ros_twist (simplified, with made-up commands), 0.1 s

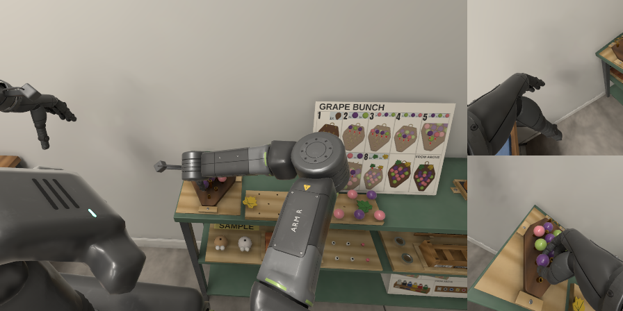R 511 -29 53, 1 1 -100, 100 4 1, 13, tips 13 28 124, 15 66 125, 7 45 63, -10 43 57, -22 41 51. L 464 333 290, 0 0 -100, -100 0 0, 96, tips 15 12 123, 21 -106 124, 4 -106 125, -13 -107 122, -28 -104 102. Base. Camera -26 -205 714, 71 10 -70, 11 -99 -2

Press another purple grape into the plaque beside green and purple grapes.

right_twist: {linear: {x: 0.008, y: -0.003, z: 0.020}, angular: {x: 0.00, y: 0.00, z: 0.00}}
right_gripper: {position: 0.014}
right_thumb: {thumb_x: 0.000, thumb_y: 0.000, thumb_z: 0.000}
right_index: {index_x: -0.001, index_y: 0.014, index_z: 0.001}
right_middle: {middle_x: 0.000, middle_y: 0.000, middle_z: 0.000}
right_ring: {ring_x: 0.000, ring_y: 0.000, ring_z: 0.000}
right_little: {little_x: 0.000, little_y: 0.000, little_z: 0.000}
left_twist: {linear: {x: 0.009, y: 0.000, z: -0.004}, angular: {x: 0.00, y: 0.00, z: 0.00}}
left_gripper: {position: 0.096}
left_thumb: {thumb_x: 0.000, thumb_y: 0.000, thumb_z: 0.000}
left_index: {index_x: 0.000, index_y: 0.000, index_z: 0.000}
left_middle: {middle_x: 0.000, middle_y: 0.000, middle_z: 0.000}
left_ring: {ring_x: 0.000, ring_y: 0.000, ring_z: 0.000}
left_little: {little_x: 0.000, little_y: 0.000, little_z: 0.000}
cmd_vel: {linear: {x: 0.000, y: 0.000}, angular: {z: 0.00}}
